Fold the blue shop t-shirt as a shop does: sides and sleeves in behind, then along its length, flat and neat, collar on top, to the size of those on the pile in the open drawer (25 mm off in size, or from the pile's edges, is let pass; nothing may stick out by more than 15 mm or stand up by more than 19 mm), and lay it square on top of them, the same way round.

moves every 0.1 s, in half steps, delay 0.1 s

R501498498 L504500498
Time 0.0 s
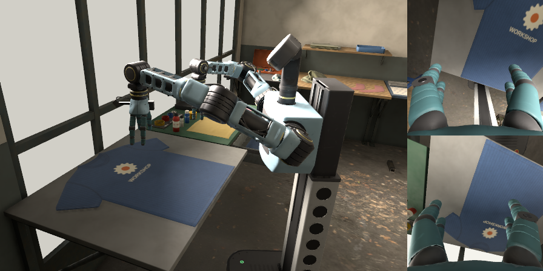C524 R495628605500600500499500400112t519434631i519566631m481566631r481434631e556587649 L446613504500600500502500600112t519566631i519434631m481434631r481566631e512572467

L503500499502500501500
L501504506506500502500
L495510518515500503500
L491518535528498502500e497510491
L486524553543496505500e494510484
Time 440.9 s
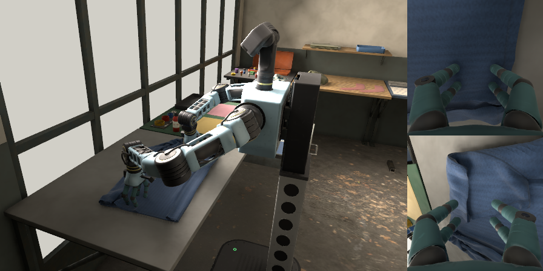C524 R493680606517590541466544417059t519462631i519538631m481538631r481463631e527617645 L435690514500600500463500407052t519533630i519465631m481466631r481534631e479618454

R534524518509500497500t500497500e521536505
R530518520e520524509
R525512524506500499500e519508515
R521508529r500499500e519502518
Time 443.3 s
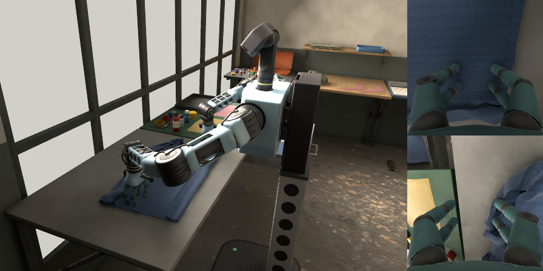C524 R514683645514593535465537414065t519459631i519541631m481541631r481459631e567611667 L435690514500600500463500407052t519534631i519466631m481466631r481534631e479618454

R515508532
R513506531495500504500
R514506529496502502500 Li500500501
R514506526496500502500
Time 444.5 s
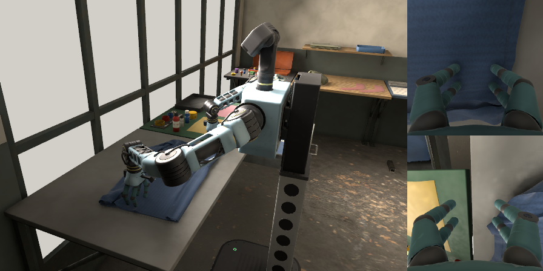C524 R518685655512595529464531412065t519459631i519541631m481541631r481459631e578608669 L435690514500600500463500407052t519534631i519466631m481466631r481534631e479618454

hold
R499496497t500503500i500496500m500496500r500504500 L503494499500498500500t500503501i500496500m500496500r500504500
R497492493497498501500t500509499i500486499m500487499r500513499 L504488498500494500500
R494488491t500505500i500495500m500495500r500505500 L505480496500492500500t500502500i500496499m500496499
R492486490496498502500t500507500i500490499m500490499r500510499 L506476494500490500500i500499500m500499500r500501500
R491484489496496502500t500499500i500502500m500502500r500498500 L508472496500490500500
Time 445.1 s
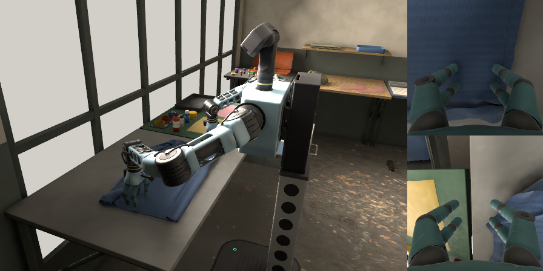C524 R517684654511595528465530411051t519466631i519533631m481533631r481467631e578607669 L435688514500600500465500406058t519537631i519462631m481462631r481537631e480617453

R489484488496496502500 L509474494500488500500m500501500
R487484487496496502500t500498500 L509476494500486500500
R487484487496494502500 L512480493500484500500
R487486484493494503500 L513482495500480500500
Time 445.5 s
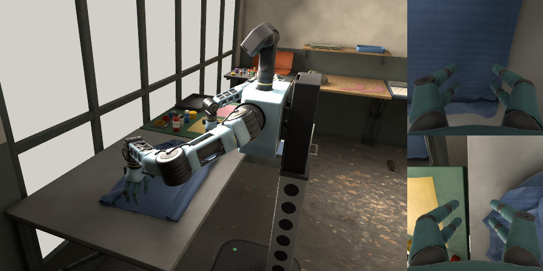C524 R515682652510596526466528410053t519465631i519534631m481534631r481466631e577607669 L436684513500600500472500404058t519537631i519463631m481463631r481537631e480616451

R486488481493494503500 L516486491500478500500
R485490480493492503500 L518488491500476500500
R485492480493492503500 L521490487500474500500
R483494479493490503500 L523490487500470500500
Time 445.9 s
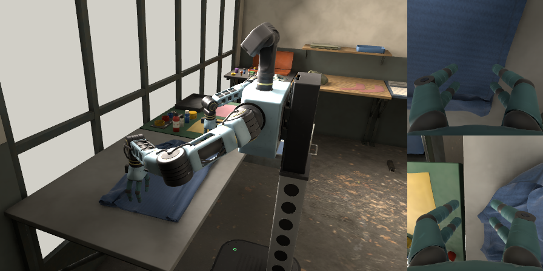C524 R513680650507597523470524408053t519465631i519534631m481535631r481465631e576607669 L439682512500600500483500401058t519537631i519463631m481463631r481537631e482615449

R484496477493490503500 L527492485500466500500
R482496476493488503500 L533492484500464500500
R481496475492486502500e477496499 L534492482501462498500
R479496474492484502500e477498499 L537492481501460498500
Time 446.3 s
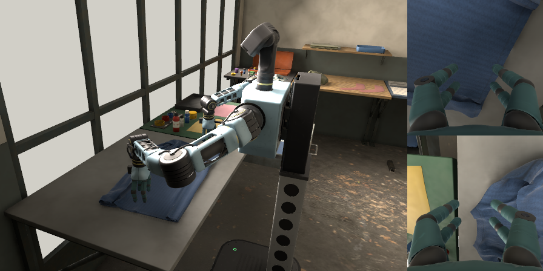C524 R510680646505598520475520405053t519465631i519534631m481535631r481465631e573607669 L443681510500600500502500400058t519537631i519463631m481463631r481537631e485614445

R479496471492484502500 L538492480503458499500
R479496471492484502500 L541494479502456501500
R477496470492484502500 L541494479500456500500
R478496468492482502500 L542496478500456500500
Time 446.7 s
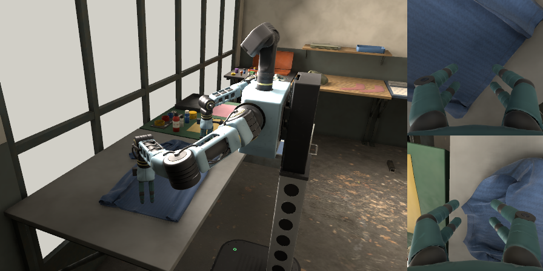C524 R506679642503599516483516403053t519465631i519534631m481535631r481465631e570608668 L449680507499600501525501403058t519537631i519463631m481463631r481537631e488612441

R478498468491482503500 L542496478500456500500
R480498469491482503500 L541498479503456499500
R480498469490482500500 L540496481503458499500
R480498469490482500500 L542498480503458499500
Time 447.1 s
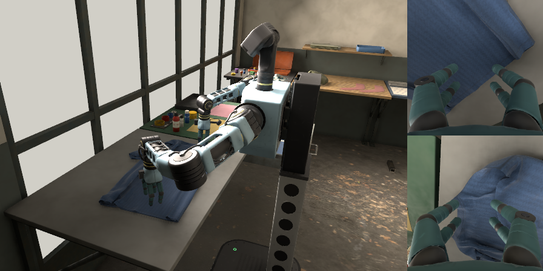C524 R503679637501599511492511401053t519465631i519534631m481535631r481465631e567608668 L455679503499600501547502412058t519537631i519463631m481463631r481537631e493610436

R480498469490482500500 L542500480500460500500
R481500470492484502500 L543502479502460501500
R483500472492486502500 L545502477502460501500
R484502470493486500500 L545504477502460501500
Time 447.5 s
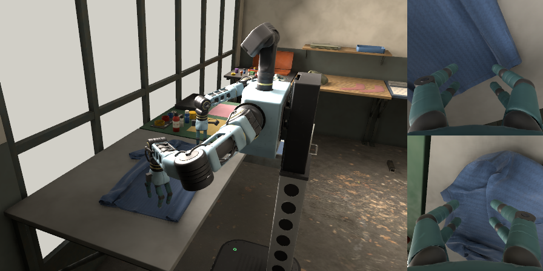C524 R499679632500600506502506400053t519465631i519534631m481535631r481465631e563609667 L461679500498600502566503424058t519537631i519463631m481463631r481537631e498607432

R482504469491486499500 L545504477502460501500
R482508469491486499500 L542506480502462501500
R482510469490486500500 L540506481502464501500
R485512473491488499500 L537508484502468501500
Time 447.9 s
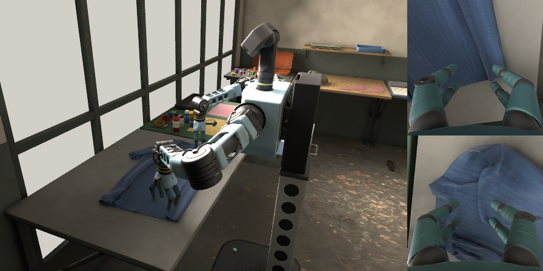C524 R496680627500600501509501400053t519465631i519534631m481535631r481465631e559611666 L468680497496600502580504440058t519537631i519463631m481463631r481537631e502603429

R488512475493490500500 L534508485502470501500
R491514482496492499500 L528508487500474500500
R493514486496492499500 L524510490500476500500
R495514489497494501500 L520510492500480500500
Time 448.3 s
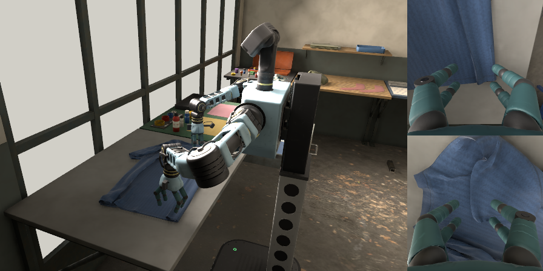C524 R494682623501600498515498401053t519465631i519534631m481535631r481465631e557612665 L473682494496600502589505454058t519537631i519463631m481463631r481537631e505601428

R498516492 L516512494500484500500
R501516496499496502500 L512516496500488500500
R501518498 L509520497500490500500
R501518498 L507524497500490500500
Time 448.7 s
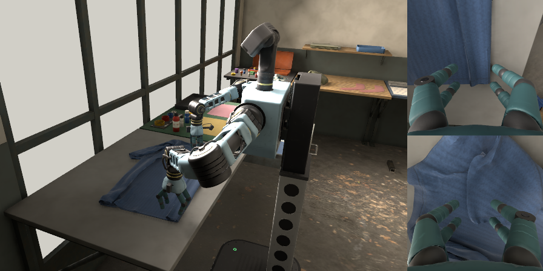C524 R493684622501600497518496402053t519465631i519534631m481535631r481465631e556614665 L475684494495600502592505462058t519537631i519463631m481463631r481537631e506601427

R501520498 L507526497
R501518498 L504528498499494502500
R501516498 L506526499500496500500
R502512501 L503518499
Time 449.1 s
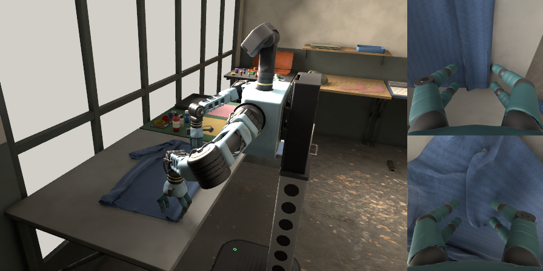C524 R493688622501600496518496402053t519465631i519534631m481535631r481465631e555615664 L475688493495600502594505466058t519537631i519463631m481463631r481537631e505603428

R502506501
hold
hold
hold
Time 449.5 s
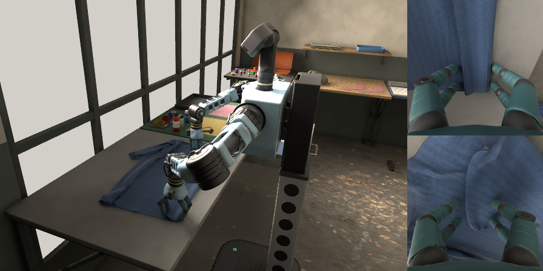C524 R493689622500600496518496402053t519465631i519534631m481535631r481465631e555615664 L475690493495600502594505467058t519537631i519463631m481463631r481537631e505603428

hold
R502500497502498501500t500501500i500499500m500499500r500501500 L503498499499498502500
R502502494503498499500t500505499i500492499m500492499r500508499 L506498499t500495500i500508499m500508499r500492499
R503502492t500504500i500496500m500496500r500504500 L507498500t500485498i500522496m500522496r500478496
R503502492t500507500i500489499m500489499r500511499 L508498498t500480496i500529493m500529493r500471493
R504500493t500503501i500499501m500498501r500502501 L508498498t500498500i500503500m500503500r500497500
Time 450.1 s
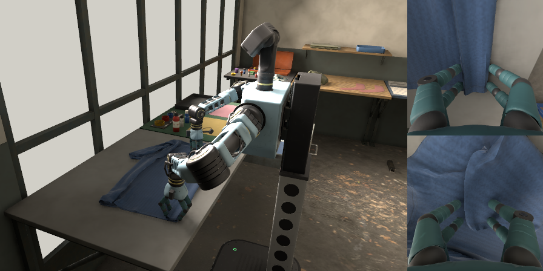C524 R493689621501600498519497402042t519470630i519529630m481529631r481471631e555615664 L476690493495600501594505468026t519523629i519481629m481481628r481519628e505603428

R504500493t500507499i500490498m500489498r500511498 L509498497t500504502i500492503m500491503r500509503
R503498495t500500501i500501500m500500501r500500501 L509500497m500488504r500512504
R502498494t500505499i500492499m500492498r500508498 L509500497t500500501i500496502m500496502r500504502
R502498494t500511497i500484496m500484495r500516495 L508500498t500498500
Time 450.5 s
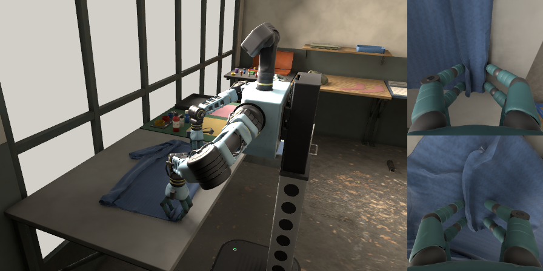C524 R493689620501600498519498402033t519474631i519524630m481523630r481477630e554616664 L477690493495600501594505468037t519527631i519474631m481474631r481526631e506602427

R503500492t500518494i500475491m500475490r500525490 L508498498t500496500i500503500m500504500r500496500
R503500492t500516494i500477490m500477490r500523490 L508498498t500494499i500510498m500509498r500491498
R504500493t500509498i500488496m500488496r500512496 L509498497t500496500i500505500m500505500r500495500
R504500493t500502501i500498501m500494499r500506499 L511498498t500495499i500509498m500508498r500492498
